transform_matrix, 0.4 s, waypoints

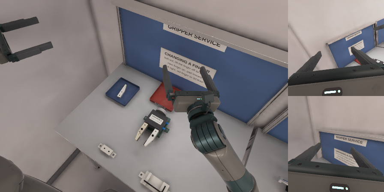R 617 -184 438, 89 46 -9, 44 -89 -14, 128. L 559 355 491, 83 -55 -6, -55 -81 -20, 128. Base. Camera 154 -222 906, 54 22 -81, 37 -93 -1
right matrix: 0.143 0.442 0.886 0.617 -0.085 -0.886 0.456 -0.184 0.986 -0.140 -0.089 0.438; gripper: 0.128
left matrix: -0.062 -0.548 0.834 0.559 -0.204 -0.811 -0.548 0.355 0.977 -0.204 -0.062 0.491; gripper: 0.128
base: 0.000 0.000 0.000

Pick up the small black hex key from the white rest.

right matrix: 0.148 0.442 0.885 0.620 -0.084 -0.886 0.457 -0.181 0.985 -0.142 -0.094 0.436
left matrix: -0.056 -0.549 0.834 0.561 -0.205 -0.811 -0.548 0.358 0.977 -0.202 -0.067 0.487
base: -0.077 -0.048 0.134
